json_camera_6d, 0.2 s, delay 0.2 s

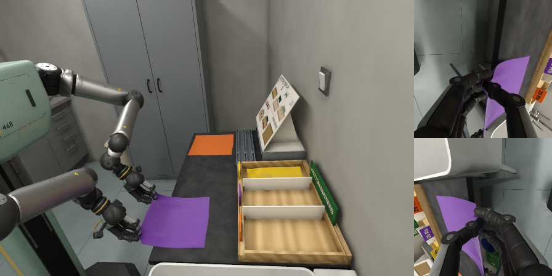R -250 340 831, 66 70 29, -75 54 38, 0, tips 0 -6 143, 23 -6 143, 0 8 148, -23 -4 145. L -232 254 993, 65 70 29, 75 -54 -38, 0, tips 0 8 144, 23 6 143, 0 -6 149, -23 4 145. Base. Camera 682, -11 -88 -45
{"right": {"position": [-0.250, 0.340, 0.831], "rotation": [-0.104, 0.469, -0.877, -0.748, 0.544, 0.380], "gripper": 0.000, "thumb": [0.000, -0.006, 0.143], "index": [0.023, -0.006, 0.143], "middle": [0.000, 0.008, 0.148], "ring": [-0.023, -0.004, 0.145]}, "left": {"position": [-0.232, 0.254, 0.993], "rotation": [0.115, -0.464, 0.878, 0.749, -0.540, -0.383], "gripper": 0.000, "thumb": [0.000, 0.008, 0.144], "index": [0.023, 0.006, 0.143], "middle": [0.000, -0.006, 0.149], "ring": [-0.023, 0.004, 0.145]}, "base": [0.000, 0.000, 0.000]}

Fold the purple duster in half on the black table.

{"right": {"position": [-0.300, 0.326, 0.828], "rotation": [-0.110, 0.469, -0.876, -0.891, 0.345, 0.296], "gripper": 0.000, "thumb": [0.000, 0.003, 0.139], "index": [0.023, -0.007, 0.143], "middle": [0.000, -0.004, 0.143], "ring": [-0.023, -0.006, 0.144]}, "left": {"position": [-0.280, 0.238, 0.992], "rotation": [0.112, -0.464, 0.879, 0.891, -0.345, -0.296], "gripper": 0.000, "thumb": [0.000, -0.004, 0.138], "index": [0.023, 0.006, 0.143], "middle": [0.000, 0.008, 0.143], "ring": [-0.023, 0.006, 0.144]}, "base": [0.000, 0.000, 0.000]}
